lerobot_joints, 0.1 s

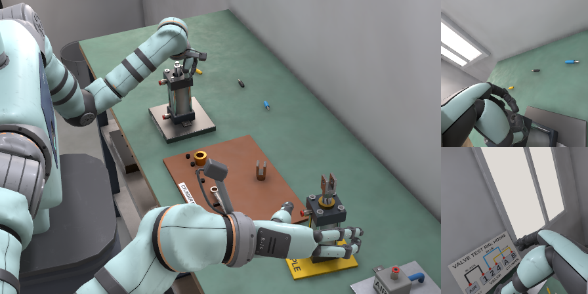R joints -26 77 43 130 70 -52 124, 413 -420 490, 72 57 -39, 63 -77 4, 81, tips 13 -10 103, 18 89 104, 3 90 105. L joints 13 19 21 103 26 -116 81, 415 494 162, 0 0 -100, -43 -90 0, 2, tips 16 -29 90, 18 -49 93, 6 -37 59. Torso joints 426. Base. Camera 161 -938 1066, 18 76 -62, 97 -25 -3
{"right_j1.pos": -26.1, "right_j2.pos": 77.0, "right_j3.pos": 43.1, "right_j4.pos": 129.6, "right_j5.pos": 70.0, "right_j6.pos": -52.1, "right_j7.pos": 123.8, "right_grip.pos": 100, "right_thumb_x.pos": 12.6, "right_thumb_y.pos": -10.3, "right_thumb_z.pos": 103.3, "right_index_x.pos": 17.8, "right_index_y.pos": 89.0, "right_index_z.pos": 104.3, "right_middle_x.pos": 3.4, "right_middle_y.pos": 89.6, "right_middle_z.pos": 105.3, "left_j1.pos": 12.8, "left_j2.pos": 18.9, "left_j3.pos": 21.2, "left_j4.pos": 102.6, "left_j5.pos": 25.7, "left_j6.pos": -115.5, "left_j7.pos": 80.8, "left_grip.pos": 2, "left_thumb_x.pos": 16.3, "left_thumb_y.pos": -28.6, "left_thumb_z.pos": 90.5, "left_index_x.pos": 18.0, "left_index_y.pos": -49.4, "left_index_z.pos": 92.6, "left_middle_x.pos": 5.6, "left_middle_y.pos": -37.1, "left_middle_z.pos": 58.8, "t1.pos": 425.9, "forward.pos": 0.0, "left.pos": 0.0, "turn_left.pos": 0.0}

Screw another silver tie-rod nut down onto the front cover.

{"right_j1.pos": -26.2, "right_j2.pos": 76.9, "right_j3.pos": 43.4, "right_j4.pos": 129.9, "right_j5.pos": 70.0, "right_j6.pos": -52.3, "right_j7.pos": 124.0, "right_grip.pos": 100, "right_thumb_x.pos": 12.6, "right_thumb_y.pos": -10.3, "right_thumb_z.pos": 103.3, "right_index_x.pos": 17.8, "right_index_y.pos": 89.0, "right_index_z.pos": 104.3, "right_middle_x.pos": 3.4, "right_middle_y.pos": 89.6, "right_middle_z.pos": 105.3, "left_j1.pos": 12.3, "left_j2.pos": 19.0, "left_j3.pos": 21.5, "left_j4.pos": 103.0, "left_j5.pos": 25.8, "left_j6.pos": -115.6, "left_j7.pos": 80.6, "left_grip.pos": 0, "left_thumb_x.pos": 11.3, "left_thumb_y.pos": -36.6, "left_thumb_z.pos": 87.5, "left_index_x.pos": 19.0, "left_index_y.pos": -40.4, "left_index_z.pos": 88.6, "left_middle_x.pos": 5.7, "left_middle_y.pos": -37.1, "left_middle_z.pos": 58.9, "t1.pos": 425.9, "forward.pos": -0.1, "left.pos": 0.0, "turn_left.pos": 0.0}
